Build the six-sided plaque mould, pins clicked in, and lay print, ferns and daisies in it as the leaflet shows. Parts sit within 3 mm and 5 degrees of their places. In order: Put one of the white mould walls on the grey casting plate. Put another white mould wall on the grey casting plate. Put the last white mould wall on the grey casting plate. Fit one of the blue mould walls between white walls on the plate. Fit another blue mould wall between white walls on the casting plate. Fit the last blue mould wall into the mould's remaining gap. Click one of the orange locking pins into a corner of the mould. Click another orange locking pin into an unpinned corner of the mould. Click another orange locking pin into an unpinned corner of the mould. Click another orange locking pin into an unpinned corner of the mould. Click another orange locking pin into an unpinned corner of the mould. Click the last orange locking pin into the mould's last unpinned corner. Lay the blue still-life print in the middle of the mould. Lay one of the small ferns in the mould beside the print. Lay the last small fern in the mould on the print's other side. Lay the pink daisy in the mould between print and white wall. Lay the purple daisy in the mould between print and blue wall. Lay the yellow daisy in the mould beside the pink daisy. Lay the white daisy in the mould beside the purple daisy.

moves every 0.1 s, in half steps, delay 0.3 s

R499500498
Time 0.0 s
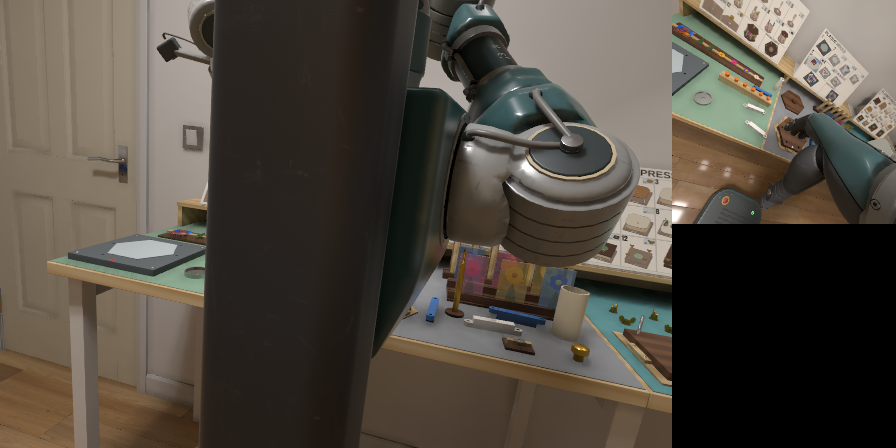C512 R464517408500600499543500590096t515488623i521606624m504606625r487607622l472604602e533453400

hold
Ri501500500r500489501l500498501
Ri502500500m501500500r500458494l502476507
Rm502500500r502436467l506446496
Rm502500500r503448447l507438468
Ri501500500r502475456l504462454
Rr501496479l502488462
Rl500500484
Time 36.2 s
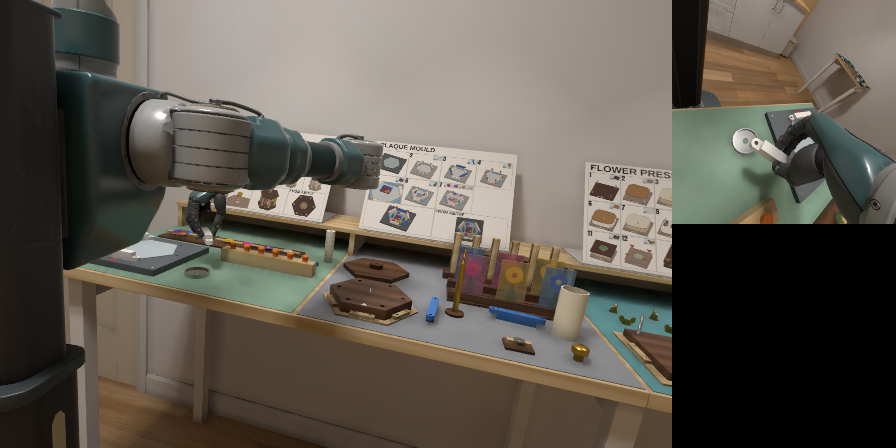C512 R416561488500600499408500461012t515532625i524559626m506559626r490543556l478541551e504509451

R456530528503514501500
R479526512503508501500
R494518505
hold
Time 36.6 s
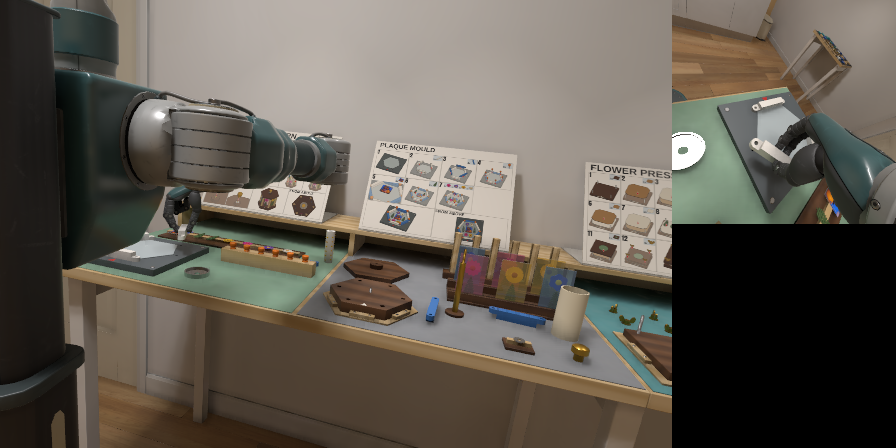C512 R403566497500600500403500474012t515532625i524559626m506559626r490543556l478541551e492511458

hold
R498500496
R498502496
R499512498499494503500
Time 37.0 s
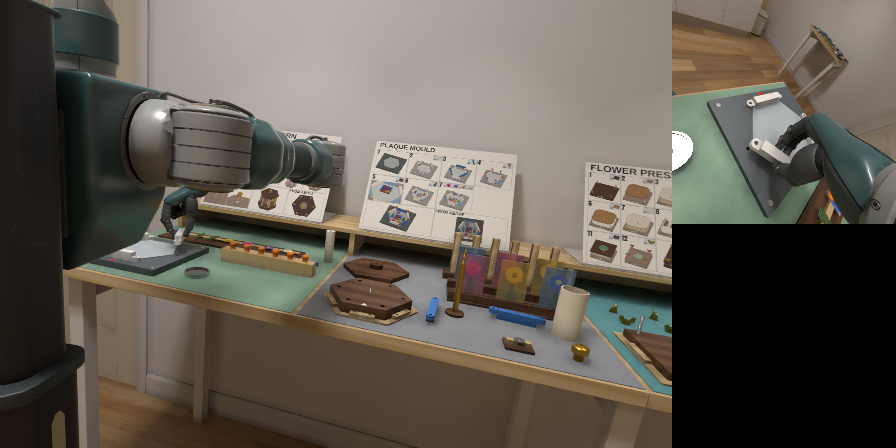C512 R403567497500600500403500475012t515532625i524559626m506559626r490543556l478541551e491512458

R499524498497490504500
R499528498
R499526498
R496518497
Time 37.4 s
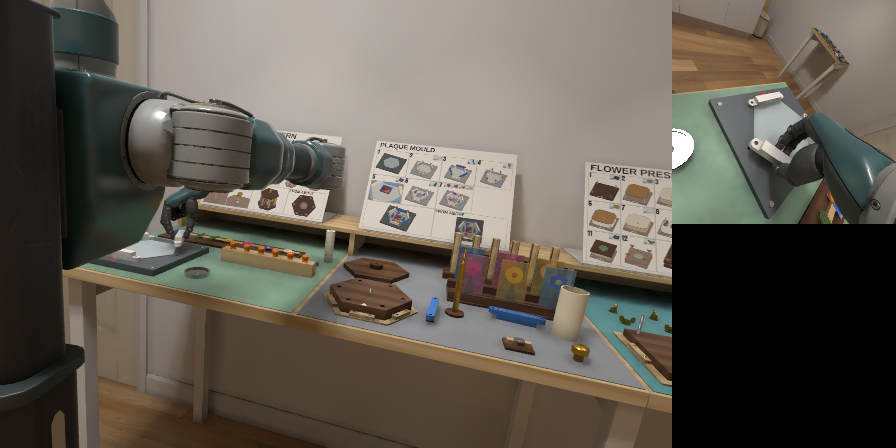C512 R403571497498600499404498471012t515532625i524559626m506559626r490543556l478541551e490514458

R496514497
R495508498t500509498m500493497
R495504498
R494500496
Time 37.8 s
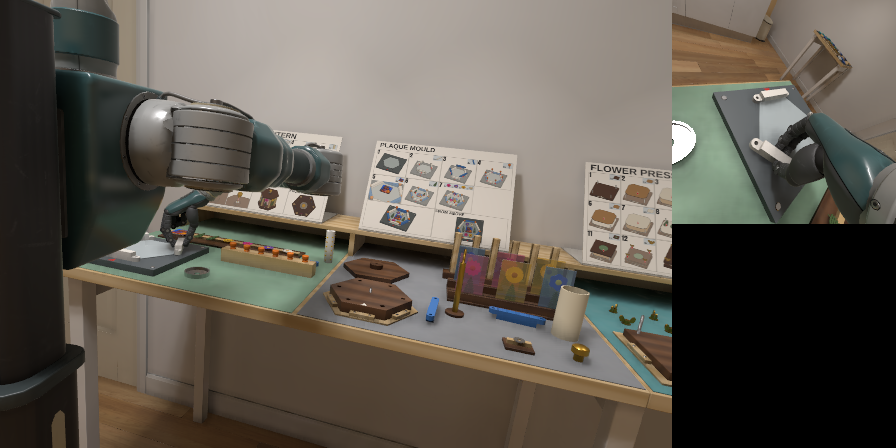C512 R403575497498600499404498471012t515532625i524559626m506559626r490543556l478541551e490516458

R494500496
hold
hold
hold
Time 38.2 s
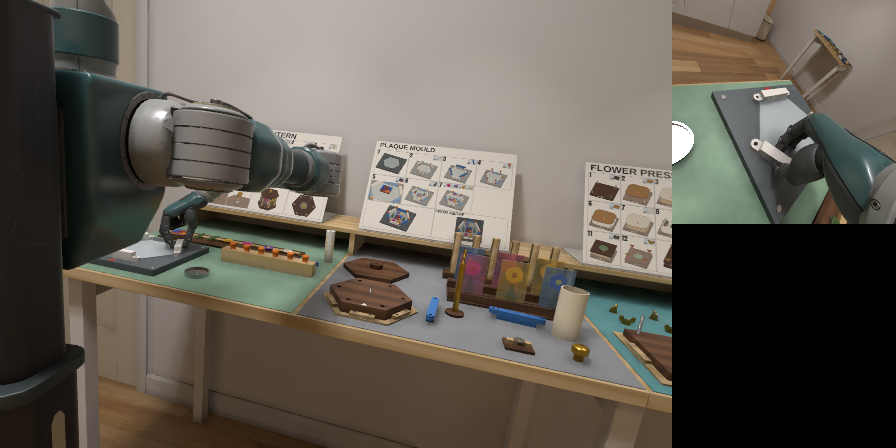C512 R402575497498600499404498471012t515532625i523559626m507558625r490543556l478541551e489517458

Rt500505499i500498500m499497499
Rt500501500i500499500m500499500
Rt500499500i500501500m500501500
Rt500498500i500502500m500502500
Rt500498500i500503500m500503500
Rt500498500i500503500m500503500
Rt500493500i500508500m500509500r500499504l500500502
Rt500490499i500512500m500513500l500499503
Rt500492499r500498507l501498506
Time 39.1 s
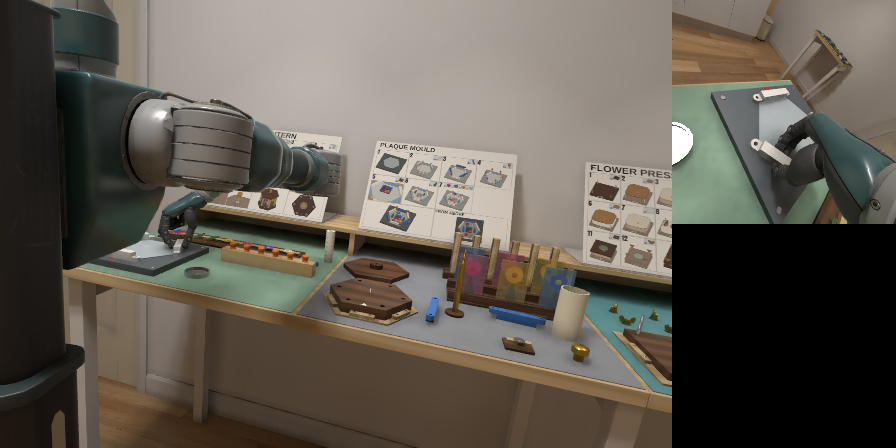C512 R402575497498600499404498471017t515529625i524561626m507560626r490543556l478541551e489517458

hold
Rt500499500r500500504l500500503
Rr500500502l500500502
Rr500500502l500500502
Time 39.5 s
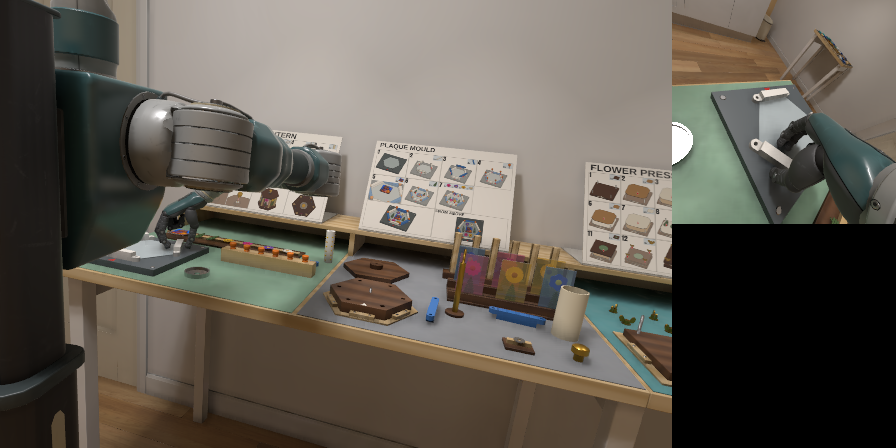C512 R402575497498600499404498471039t515519624i524573626m507573626r490541562l479539557e489517458

hold
Rr500500502
R497496499
R497490499
R499482498
R498468496
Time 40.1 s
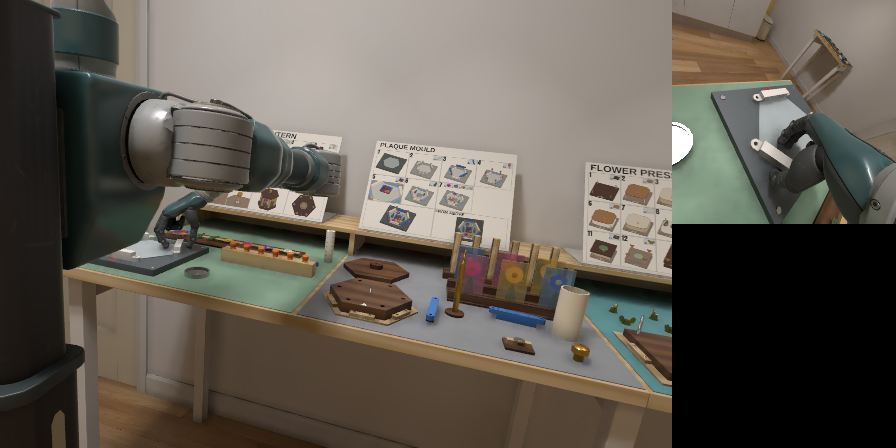C512 R402575497498600499404498471040t515519625i524574626m507574626r490541566l479539559e489517458

R498450496r500499500
R496446497
R497456499
R499474498
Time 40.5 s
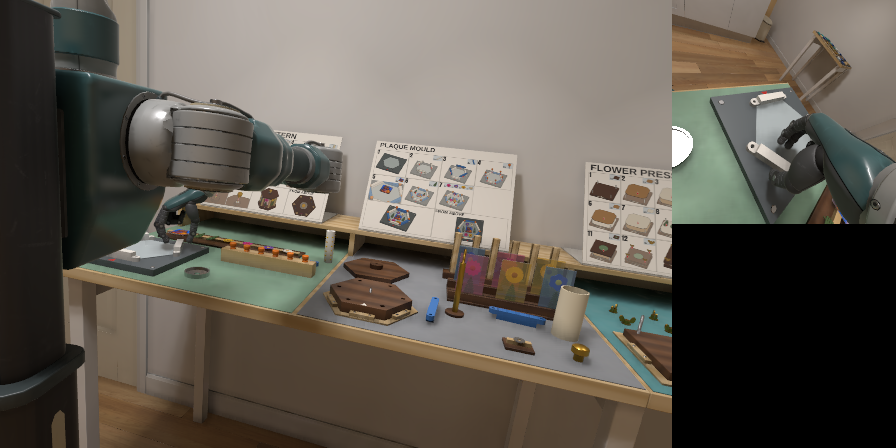C512 R402568497498600499404498471040t515519625i524574626m507574626r490541566l479539559e490513458

R499488498
hold
hold
hold
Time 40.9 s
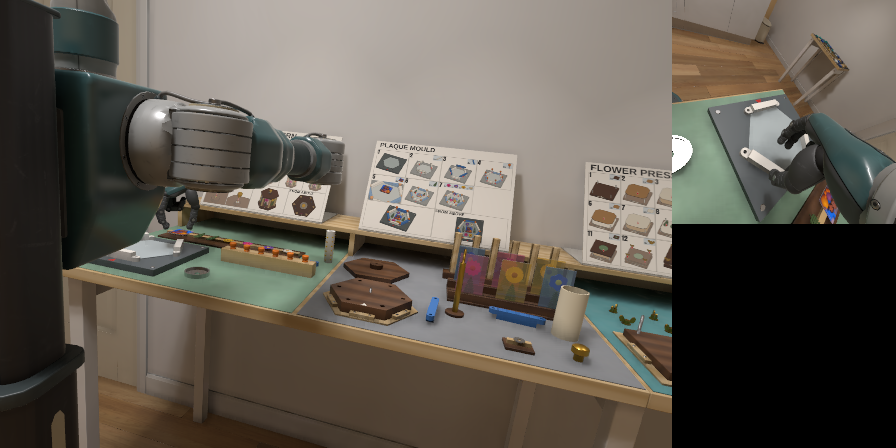C512 R402562497498600499404498471040t515519625i524574626m507574626r490540566l479539559e490510458

B500498499
B500493497
B500486494
B500479490
B499472486
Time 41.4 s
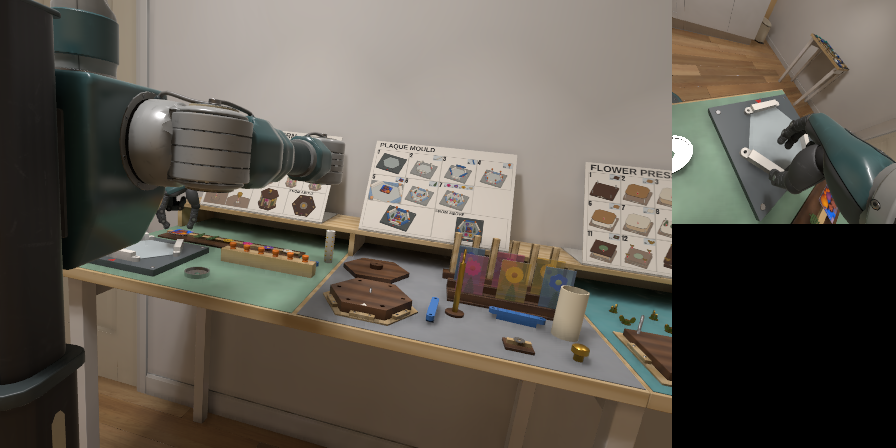C512 R403562497498600499404498471040t515519625i524574626m507574626r490540566l479539559e491510458

B499465483
B499459480
B499454478
B499449476
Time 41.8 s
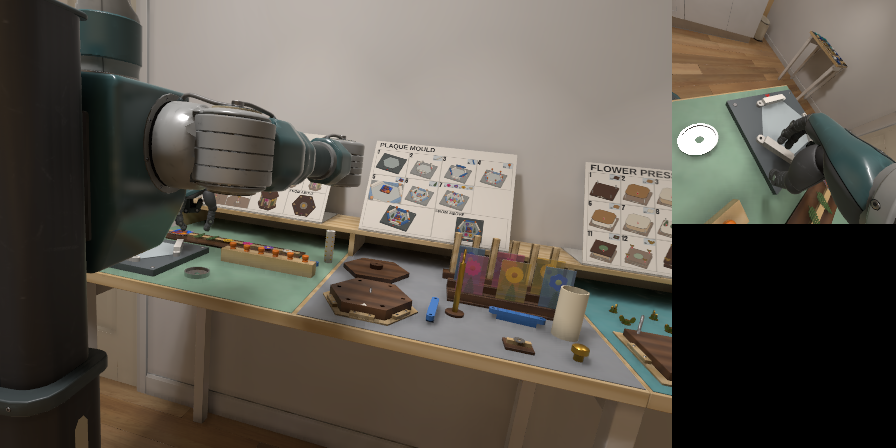C512 R419562496498600499403498475040t515519625i524574626m507574626r490540566l479539559e505510454

B499446474
B498443473
B498442472
B498440472
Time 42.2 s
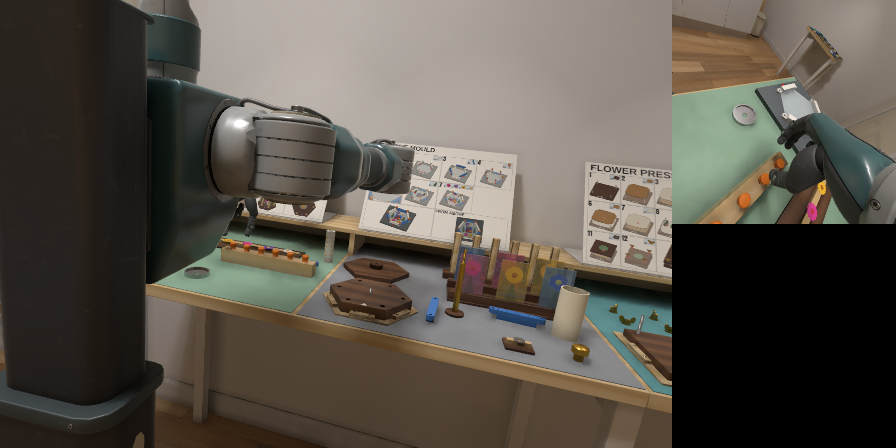C512 R453562491498600499402498483040t515519625i524574626m507574626r490540566l479539559e532510444

B498440471
B498441472
B498444473
B499447474
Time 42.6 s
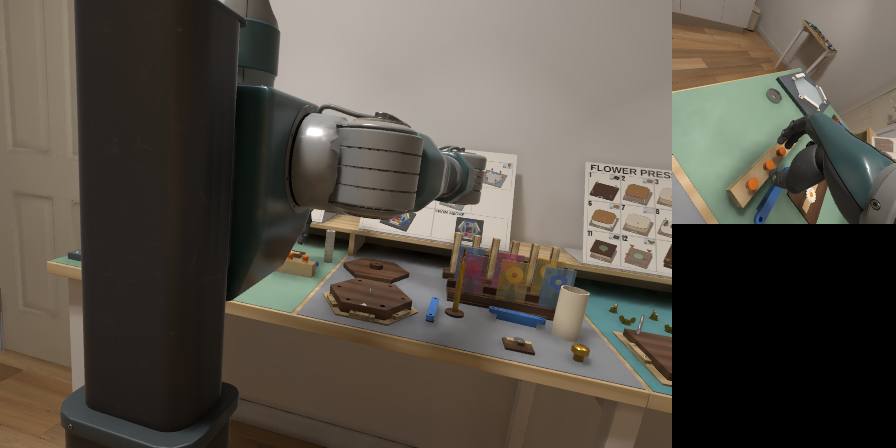C512 R483562485498600499401498490040t515519625i524574626m507574626r490540566l479539559e562510430

B499450476
B499454478
B499460481
B499466483
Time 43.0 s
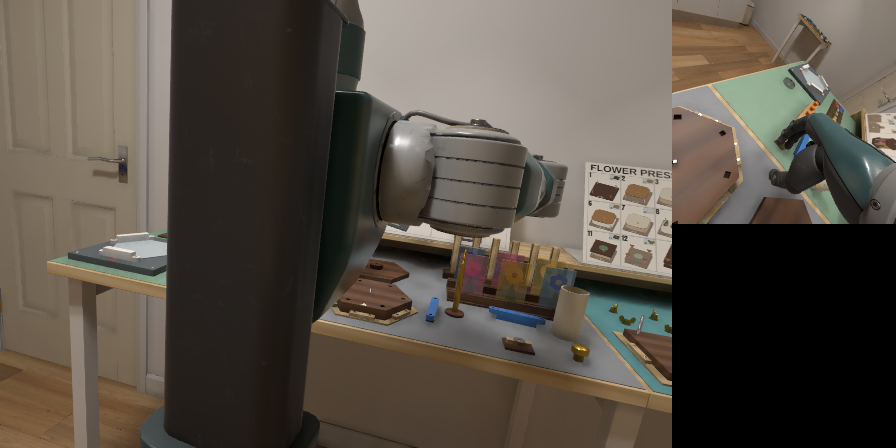C512 R515562476498600500400498498040t515519625i524574626m507574626r490540566l479539559e589510415

B499472487
B500479490
B500487494
B500494497
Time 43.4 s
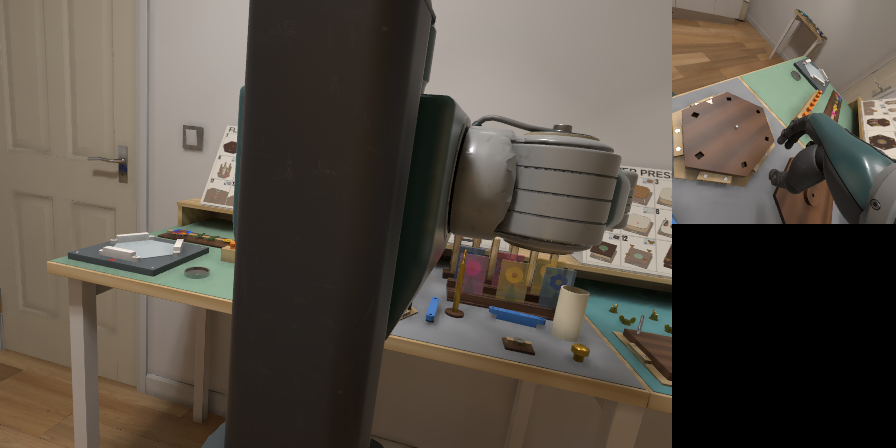C512 R535562468498600500400498503040t515519625i524574626m507574626r490540566l479539559e606510404

hold
hold
hold
hold
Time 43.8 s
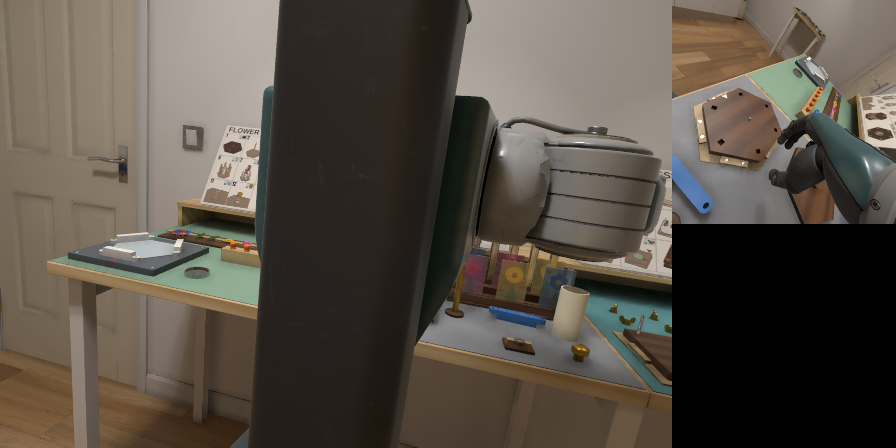C512 R539562466498600500400498504040t515519625i524574626m507574626r490540566l479539559e610510402

R510488493500494500500
R523474487499486498500
R543452479501472497500
R561434471500462496500
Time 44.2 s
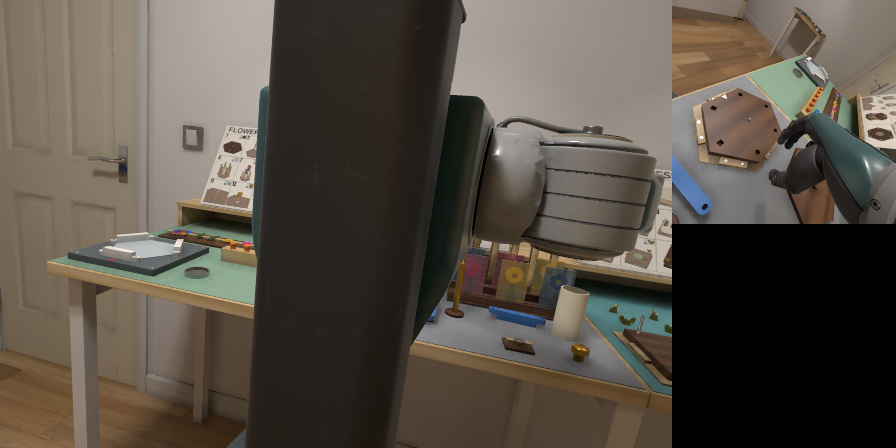C512 R540561466498600500400498502040t515519625i524574626m507574626r490540566l479539559e610510401

R575422466502454495500
R582420463502450495500
R587432458501446493500
R590450457501444493500
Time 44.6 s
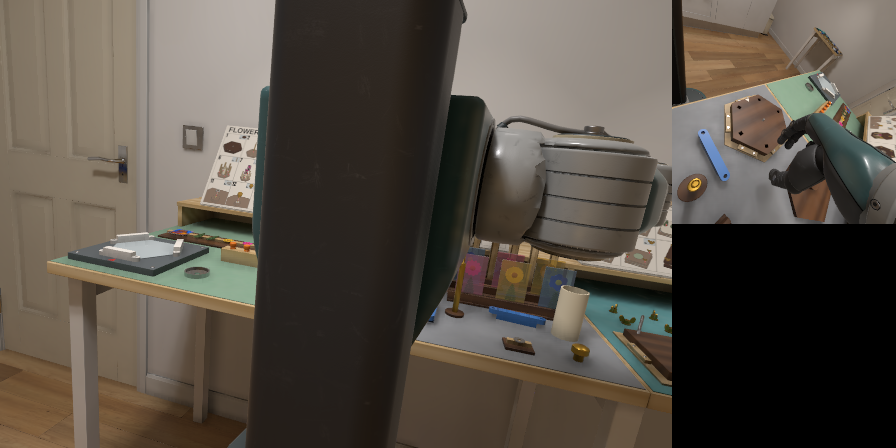C512 R553549461500600501403500478040t515519625i524574626m507574626r490540566l479539559e613504398

R596472456501440493500
R603490455501438493500e518472473
R605498454504436494500e519450466
R602502453504438494500e520446459
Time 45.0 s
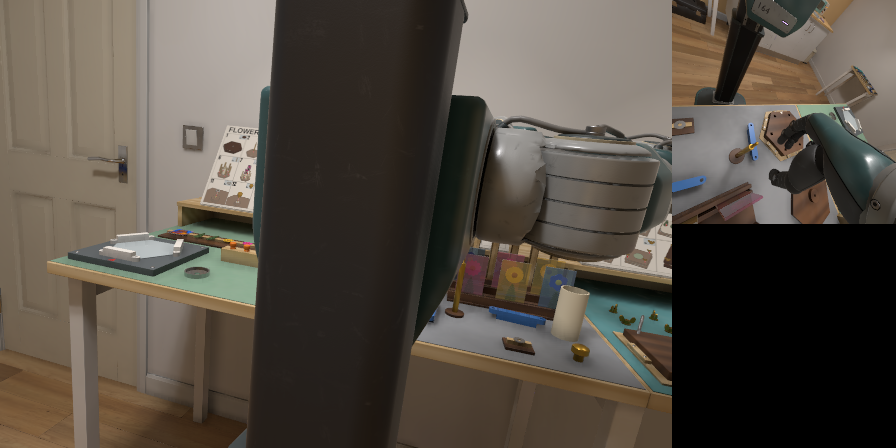C512 R572538452503600504419505441040t515519625i524574626m507574626r490540566l479539559e617499394

R588518458504446494500e518458463
R569540467503458496500e513472472
R541568480501474497500e508494485
R518582491501488497500e505516497
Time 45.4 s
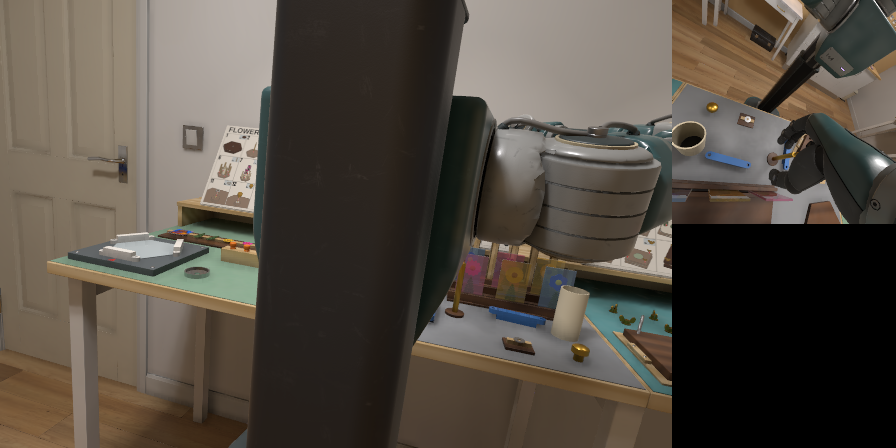C512 R595540443504600509455510411040t515519625i524574626m507574626r490540566l479539559e621489386

R505570497
R499548498
R497522499
hold
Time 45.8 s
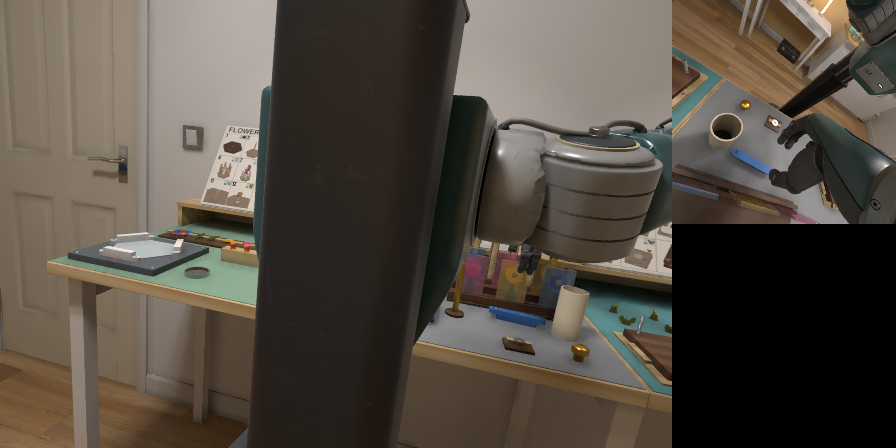C512 R600554441504599510463510408040t515519625i524574626m507574626r490540566l479539559e623491384

R497498499500498500500
hold
hold
R503510501t500503500i500498500m500497500
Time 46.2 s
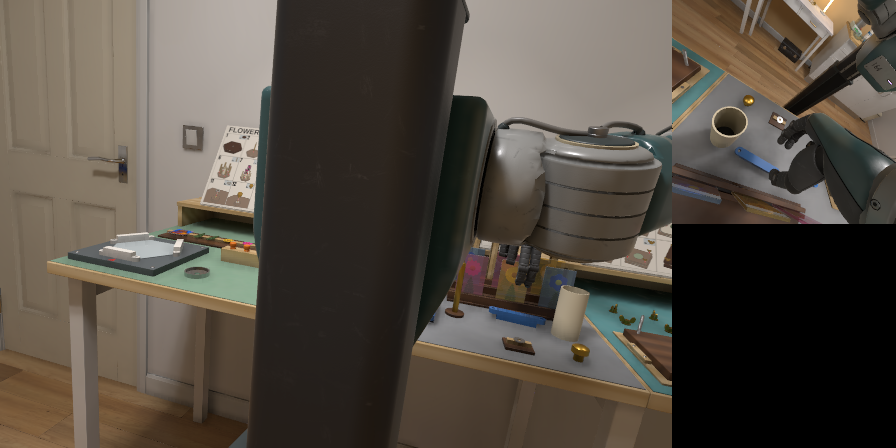C512 R600557441504599510463510408040t515519625i524574626m507574626r490540566l479539559e623492385

R506526504499502498500t500505499i500496499m500497499r500500499
R508548503t500503500i500498500m500498500r500501500
R504562503t500501500
R500556500
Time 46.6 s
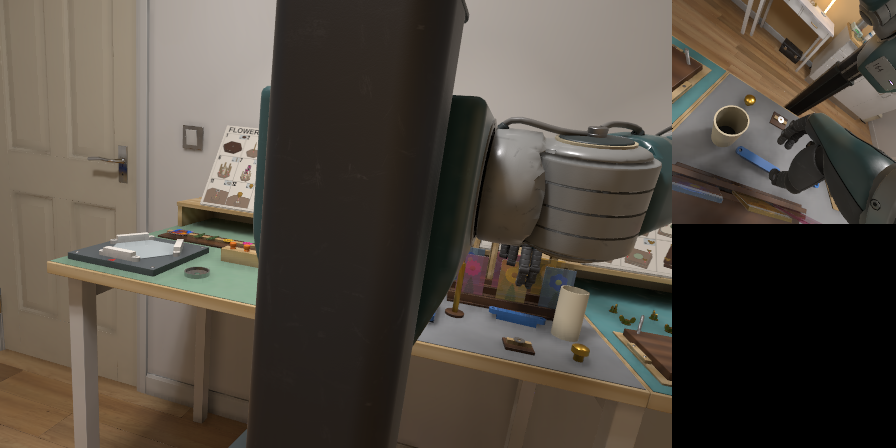C512 R601560441504599509463510408036t515521624i524572626m507572625r490540566l479539559e623493385

R499540498502500499500
R499520498
hold
R497498499
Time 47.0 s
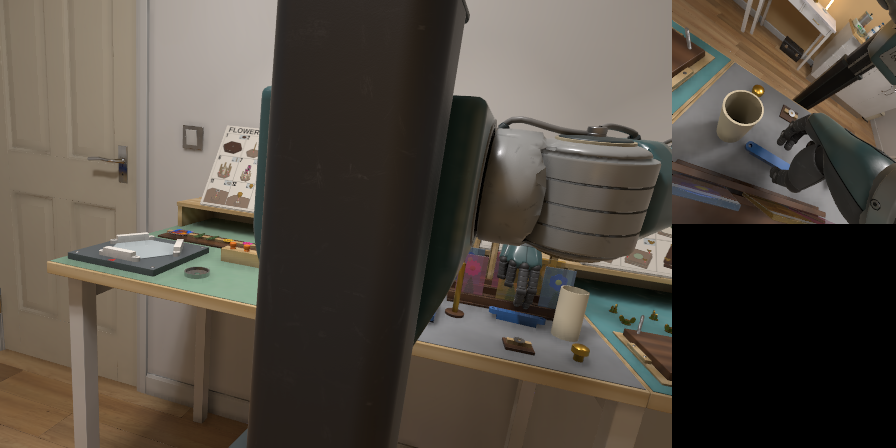C512 R602571442504599510462510408034t515523624i524571626m507572626r490541566l479540559e622499387

hold
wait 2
R497506499t500505500i500493500m500494500
R496516500
R496526500t500505500i500493500m500494500
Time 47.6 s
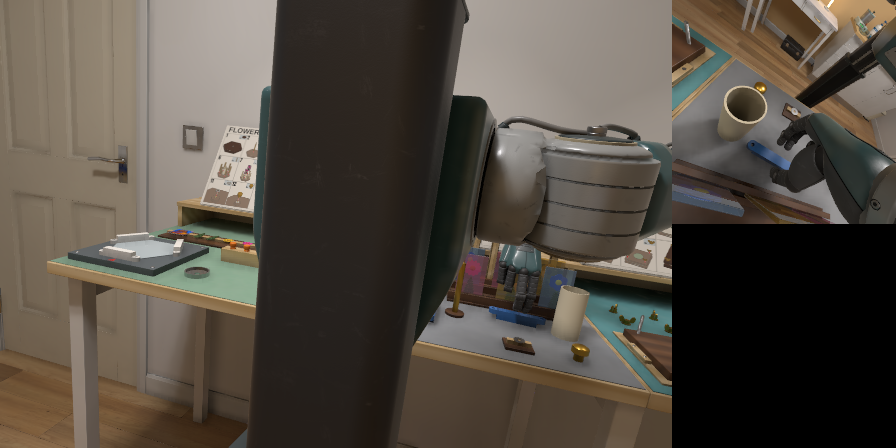C512 R602572442504599510462511408034t515523624i524571626m507572626r490541566l479540559e623499386

R497530499t500505500i500493500m500494500
R496524497t500504500i500493500m500494500
R497514499t500504500i500493500m500494500
R497506499t500505500i500493500m500494500
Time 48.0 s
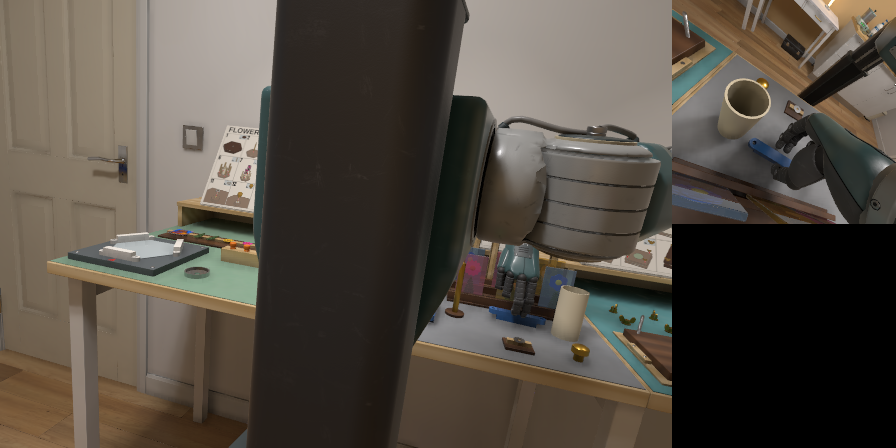C512 R601577442504599510463511408021t515528624i524563626m507564626r490541566l479540559e622502387

Rt499500500i500498499m500497500
Rt500505498i499496498m499498498r500500499
Rt501510497i499495498m499497498r500500497l500500498
Rt501511497
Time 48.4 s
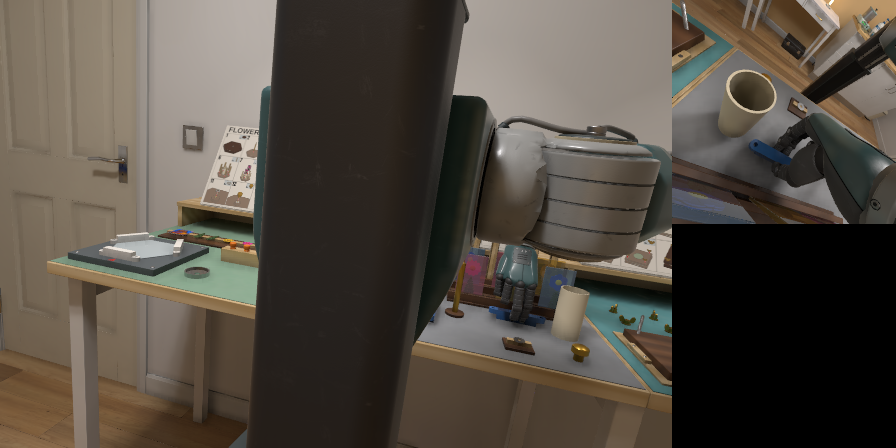C512 R601578442504599510463511408013t515530625i524557627m507559626r490541566l479540559e622503388

Rr500500497l501500497
Ri499495498r500500497
Rl501501498
R497498499r500500497l500500498
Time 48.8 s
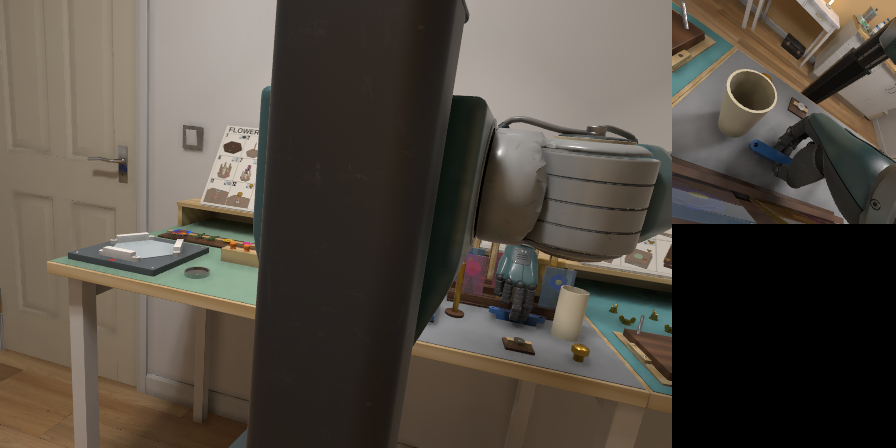C512 R601579442504599510462511408012t515531624i524557626m506559625r490541563l479540557e622503388

R497488499
R497472499r500500497l500500498
R497444499
R496418497m500496498r500501497l500501498
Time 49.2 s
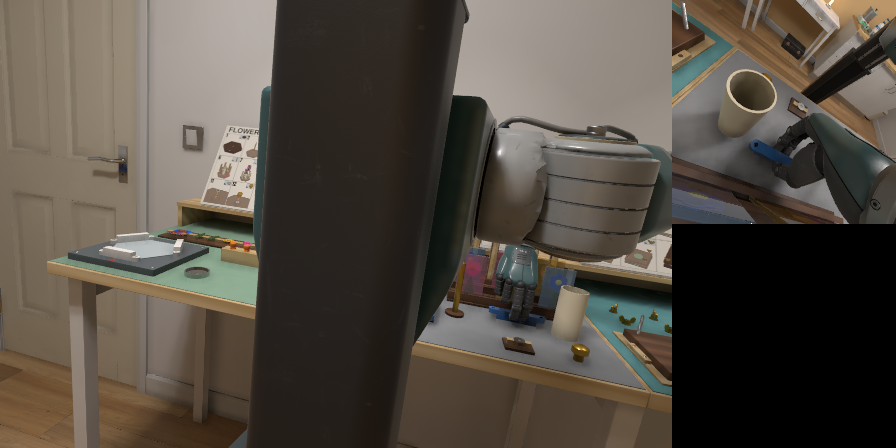C512 R601578442504599510463511408012t515531624i524557626m506559625r490541560l479540555e622503387

R496394497e501450488
R497380499e497446490
R497378499498500501500r499501499l500501499e489432492
R499388498e481422493
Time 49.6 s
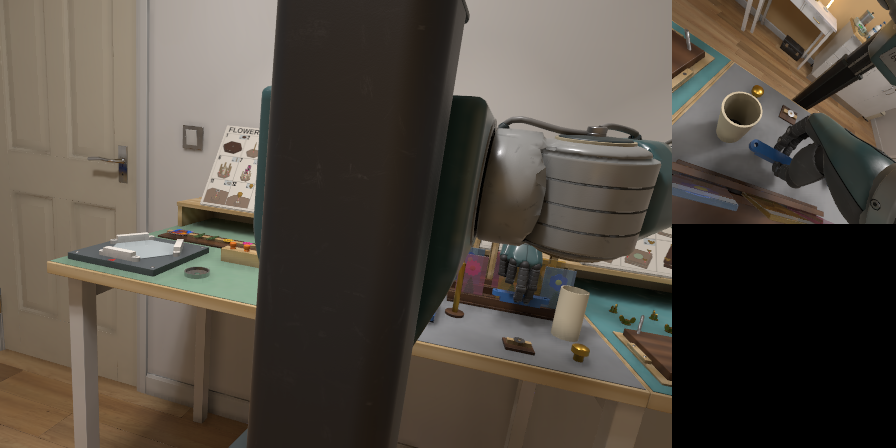C512 R601559442504599510462511408012t515531624i524557626m506559625r491541557l479541552e623495385

R497412499500500500500e480432496
R496442497e488460497
R497474499e494484501
hold
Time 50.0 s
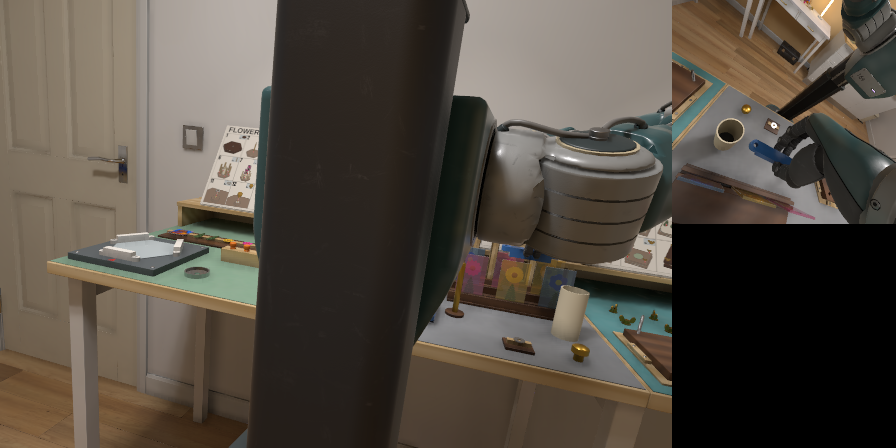C512 R601538442504599510462511408012t515531624i524557626m506559625r490542556l478542551e620480383

hold
hold
hold
hold
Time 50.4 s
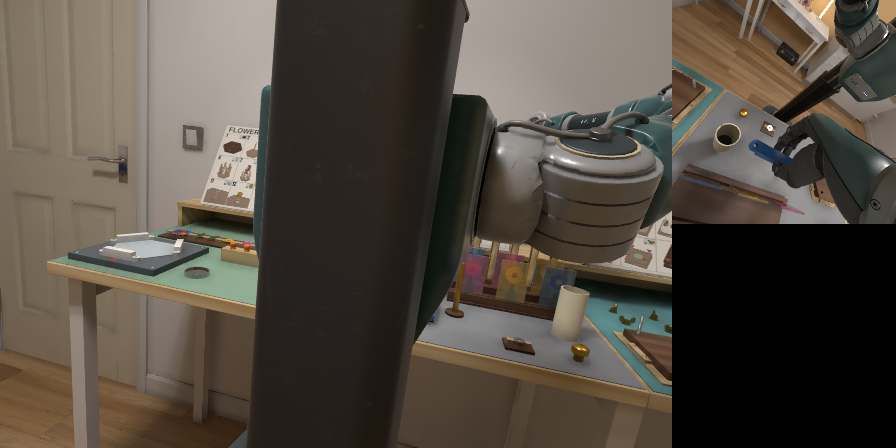C512 R602536442504599510462511408012t515531624i524557626m506559625r490542556l478542551e619478383

hold
hold
R495498498
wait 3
Rt502510498m500497499r500501499 B500502500
B499507500
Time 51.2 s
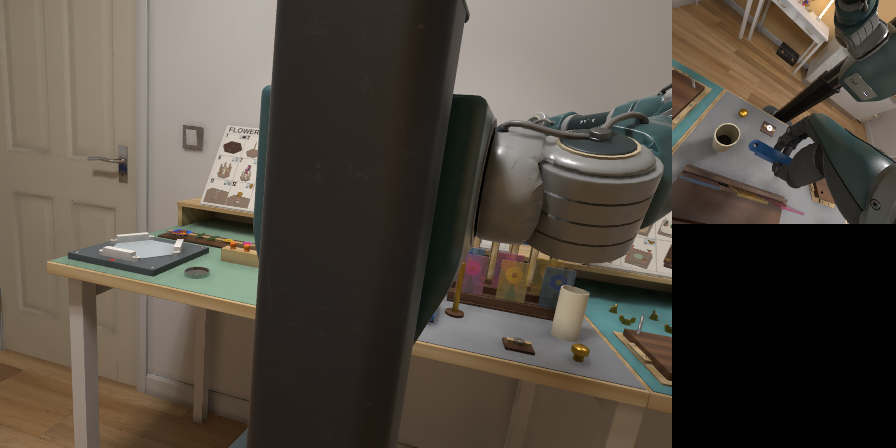C512 R601536442504599510462511408012t515531624i524557626m506559625r490542556l478542551e619478383

B498515500
B496523499
B495530499
B494537499
B493544499
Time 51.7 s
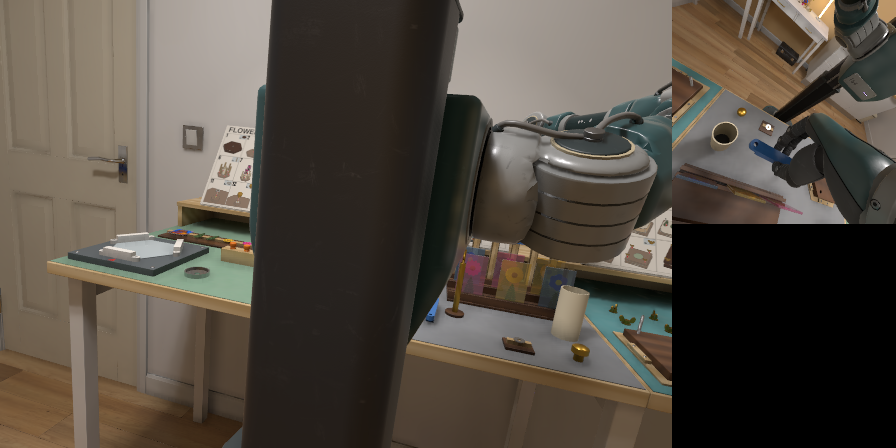C512 R596536443504599510462510408012t515531625i524558626m506559626r490543556l478542551e614478385

B492550498
R497500499 B492556498
B491560498
B490564499
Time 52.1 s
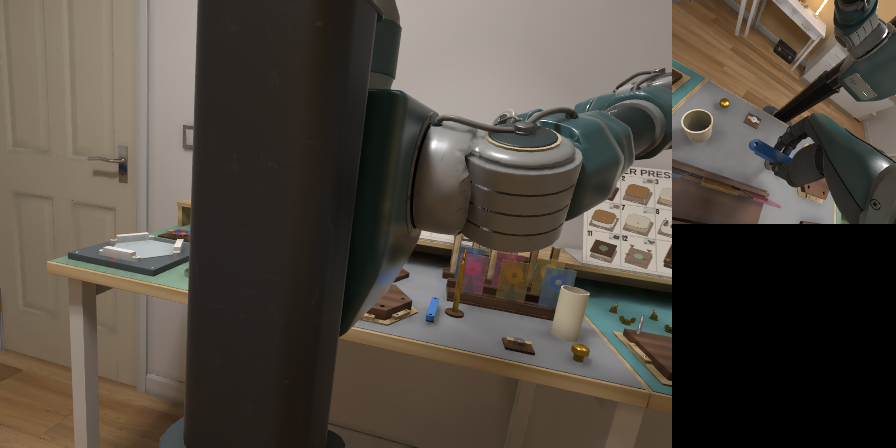C512 R582536447504599510462511408012t515531625i524558626m506559626r490543556l478542551e597478389

B489568499
B489571498
B489572497
B489573498
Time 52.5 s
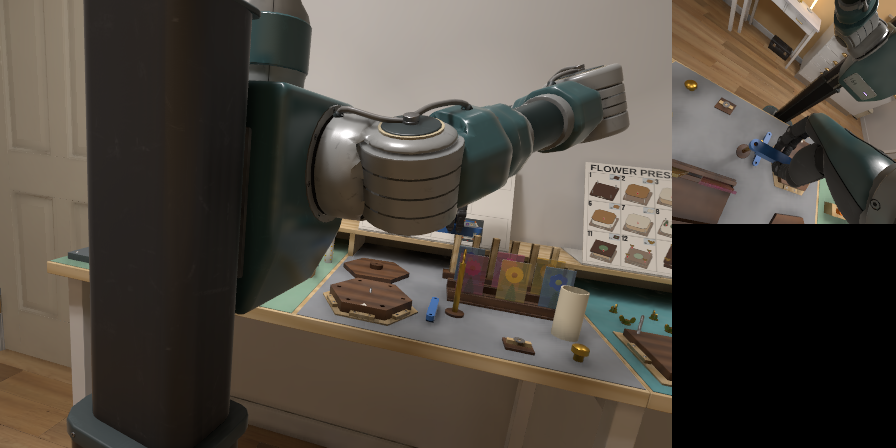C512 R554536455504599510461510408012t515531625i524558626m506559626r490543556l478542551e571478397

B489573498
B489572498
B489570498
B490568498
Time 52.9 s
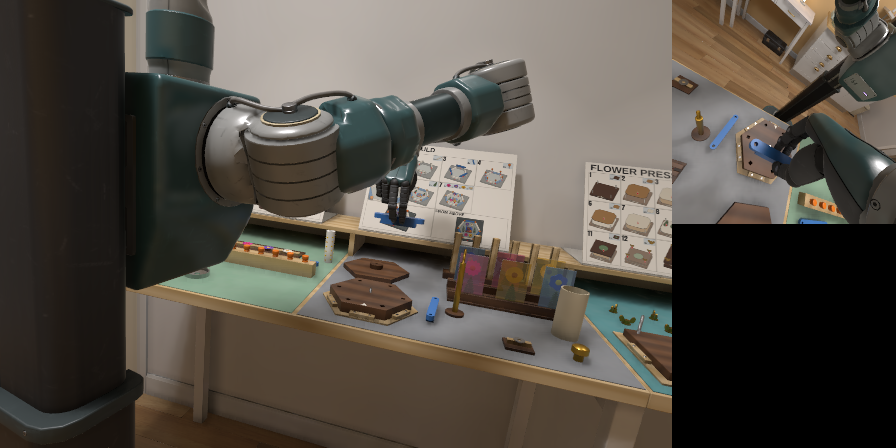C512 R525536464504599510461511409012t515531625i524558626m506559626r490543556l478542551e542478405

B490565498
B491561498
B491556498
B492551498
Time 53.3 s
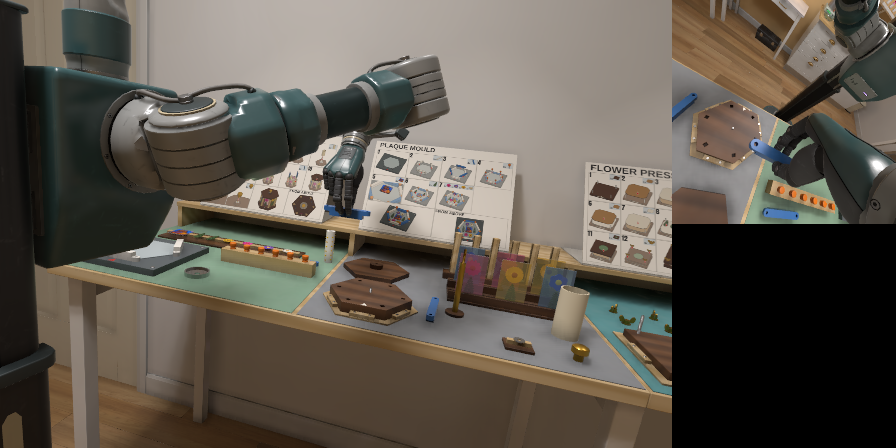C512 R501536471504599510460511409012t515531625i524558626m506559626r490543556l478542551e514478413

B493545499
B494538499
B495531499
B496523499
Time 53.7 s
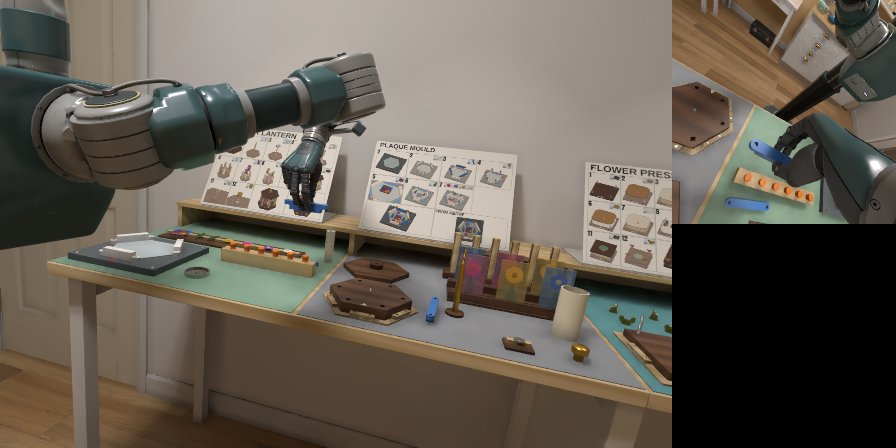C512 R477536478504599510460511409012t515531625i524558626m506559626r490543556l478542551e493478419

B498516500
B499508500
hold
hold
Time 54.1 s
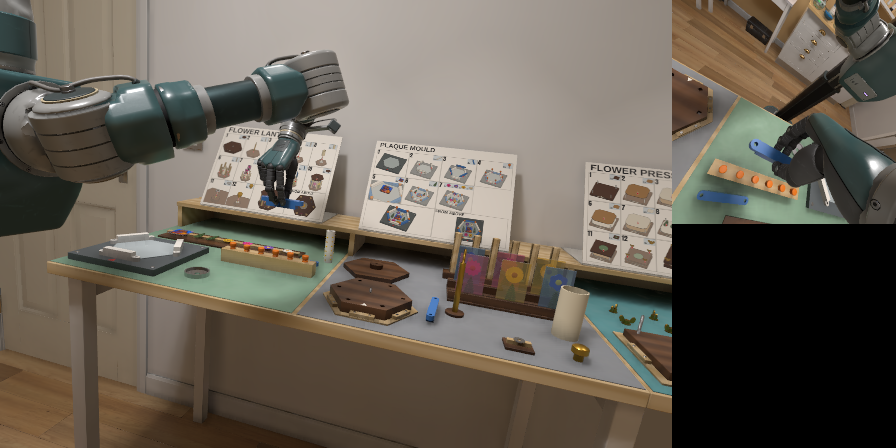C512 R467536481504599510460511409012t515531625i524558626m506559626r490543556l478542551e483478422

hold
hold
hold
hold
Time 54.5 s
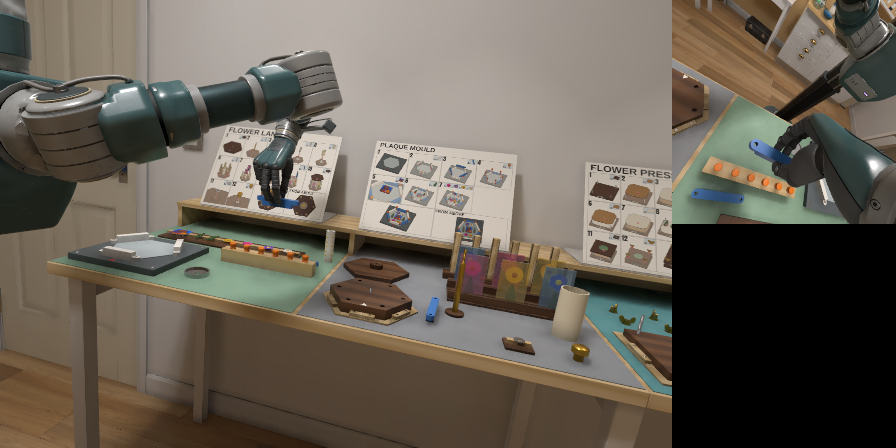C512 R467536481504599510460510409012t515531625i524558626m506559626r490543556l478542551e483478422

hold
hold
R478498500500504500500
R454498502500510500500
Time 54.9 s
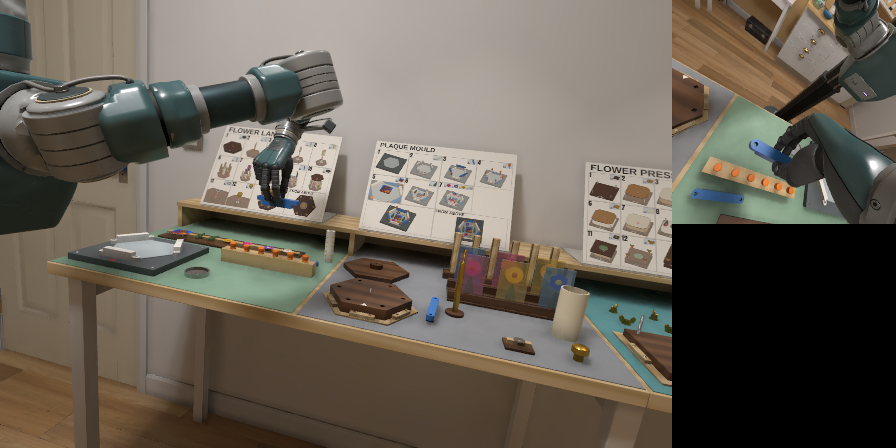C512 R466536482504599510460511409012t515531625i524558626m506559626r490543556l478542551e483478422

R418498504500520500500
R389498504500528500500
R369498505500532500500
R361498507501534502500e472484529
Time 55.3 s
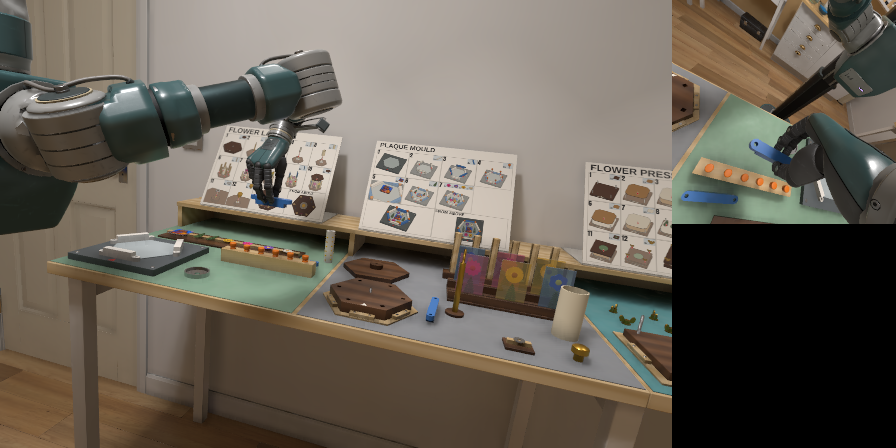C512 R458536482505599509453511412012t515531625i524558626m506559626r490543556l478542551e481477424

R361498507501534502500e466480532
R361498507501534502500e463482533
R359498506501534502500e457482536
R359498506501536502500
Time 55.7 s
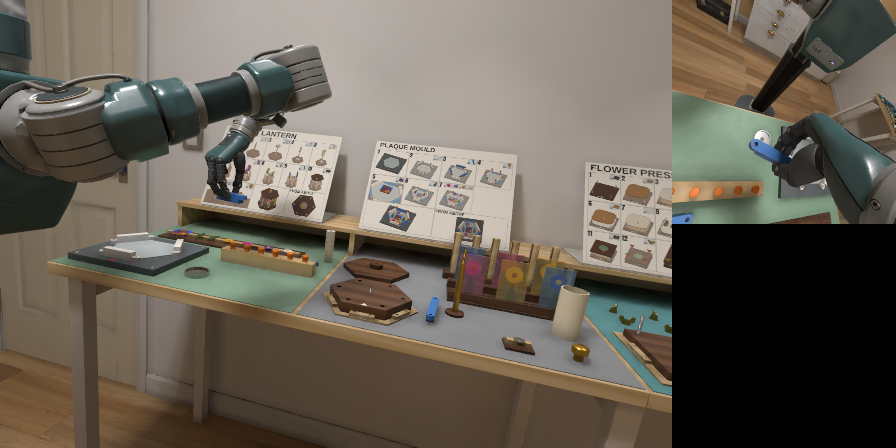C512 R427536484508599508432511428012t515531625i524558626m506559626r490543556l478542551e476474430

R359498508501536502500
R361498507501536502500
R359498508501534502500
R361500507501534502500
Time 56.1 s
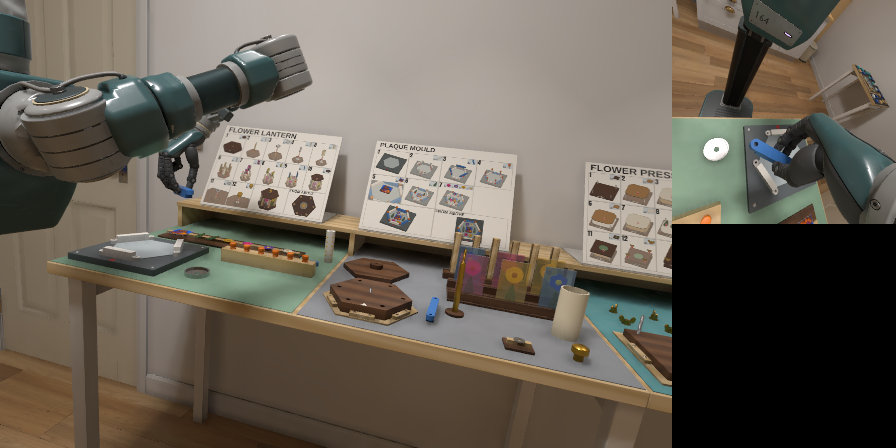C512 R402536485509599506417511445012t515531625i524558626m506559626r490543556l478542551e465469438

R369510505501532502500
R385524504502528504500
R418556506502520504500
R455590504503512501500e471540536
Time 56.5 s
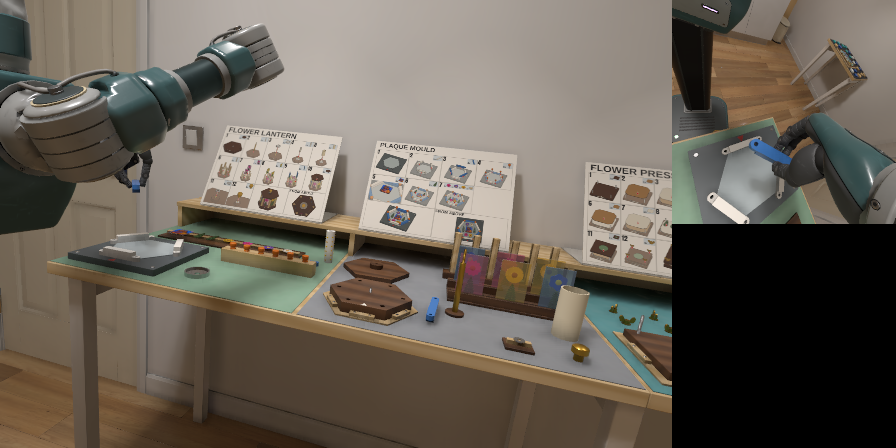C512 R374537486510599503406511466012t515531625i524558626m506559626r490543556l478542551e450465446

R484614503e501580539
R495616503501502502500e518606538
R499590498e517588525
R499556498t503510497i498494498e511556513
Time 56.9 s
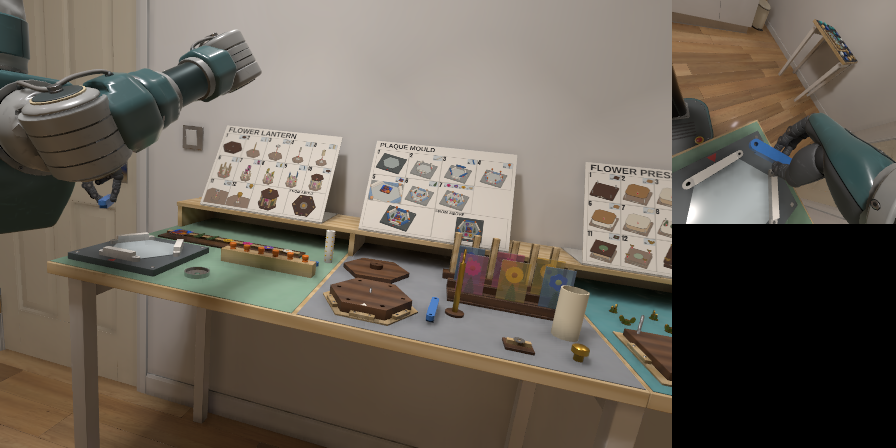C512 R362553487510599503404511476012t515531625i524558626m506559626r490543556l478542551e443473453

R498526496e505530506
R499508498502500499500e504514503
hold
hold
